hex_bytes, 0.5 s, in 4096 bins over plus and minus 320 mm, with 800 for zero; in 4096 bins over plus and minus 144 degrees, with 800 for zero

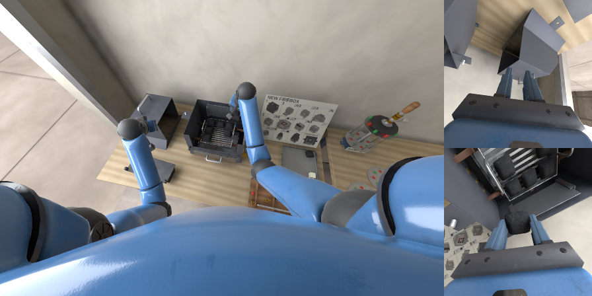R 81 612 563, -6 91 40, -89 -23 40, 48. L -347 589 439, -15 77 62, -97 0 -23, 26. Base. Camera 905, 0 88 48, 100 0 0

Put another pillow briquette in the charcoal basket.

AD083E91E8EA8CF73B881800800800800800800BA4800800800
